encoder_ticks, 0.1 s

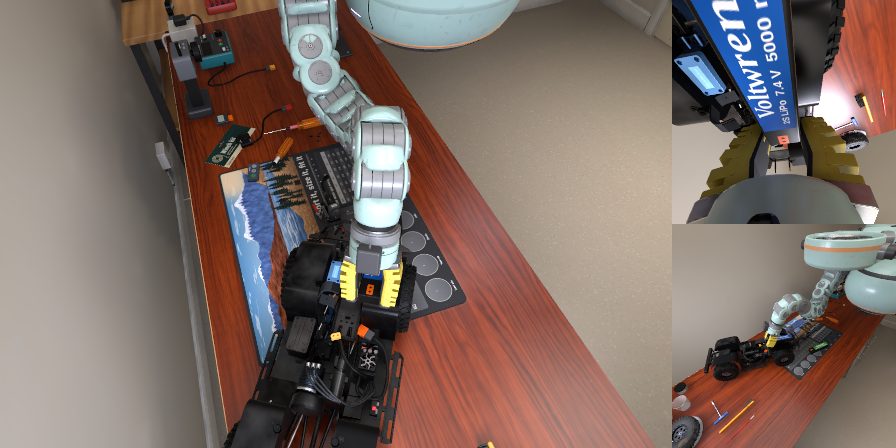R joints -76 17 -16 22 -38 -38 14, 304 490 175, 21 36 -91, -86 51 0, 31. Torso joints 567. Camera 423 814 792, -14 -60 -79, -95 30 -6
1184,2238,1868,2296,1612,1616,2206,31,567

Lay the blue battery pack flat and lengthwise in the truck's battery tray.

1201,2244,1866,2289,1625,1616,2205,5,568
